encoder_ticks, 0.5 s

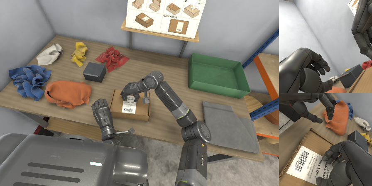R joints 76 19 -57 87 85 -81 -31, 500 18 97, 1 0 -100, -1 100 0, 40, tips 15 20 124, 21 74 125, 4 74 125, -12 74 122, -27 76 109. L joints 22 14 -60 129 -83 -97 56, 425 145 128, 74 49 -46, -38 -25 -89, 19, tips 15 -29 124, 21 -64 125, 4 -63 125, -12 -64 121, -28 -66 109. Torso joints 198. Base. Camera 133 -66 734, 55 6 -83, 19 -98 6
2914,2263,1402,3042,3019,1127,1693,40,15,20,124,21,74,125,4,74,125,-12,74,122,-27,76,109,2303,2211,1367,3516,1101,943,2684,19,15,-29,124,21,-64,125,4,-63,125,-12,-64,121,-28,-66,109,198,0,0,2048

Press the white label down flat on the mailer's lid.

2913,2273,1406,3076,3021,1119,1720,40,15,20,124,21,75,125,4,75,125,-12,74,122,-28,76,109,2281,2235,1469,3537,1113,951,2666,19,15,-29,124,21,-64,125,4,-63,125,-12,-64,121,-28,-66,109,198,0,0,2048
